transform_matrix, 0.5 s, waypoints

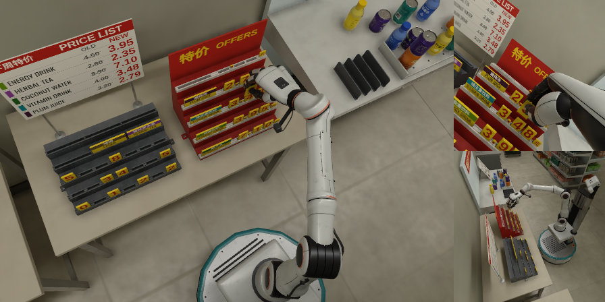R 631 -266 248, 37 1 -93, 93 2 37, 0, tips 25 75 169, 31 96 182, 5 91 183, -13 47 95, -28 47 89. Base. Camera 223 278 1353, 24 -28 -93, -58 -81 9
matrix: -0.023 0.927 0.373 0.631 1.000 0.019 0.014 -0.266 0.006 0.373 -0.928 0.248; gripper: 0.000; thumb: 0.025 0.075 0.169; index: 0.031 0.096 0.182; middle: 0.005 0.091 0.183; ring: -0.013 0.047 0.095; little: -0.028 0.047 0.089
base: 0.000 0.000 0.000

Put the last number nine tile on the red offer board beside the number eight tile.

matrix: -0.033 0.928 0.370 0.673 0.999 0.030 0.016 -0.344 0.004 0.370 -0.929 0.251; thumb: 0.024 0.087 0.163; index: 0.030 0.088 0.181; middle: 0.006 0.084 0.181; ring: -0.013 0.046 0.095; little: -0.027 0.048 0.089
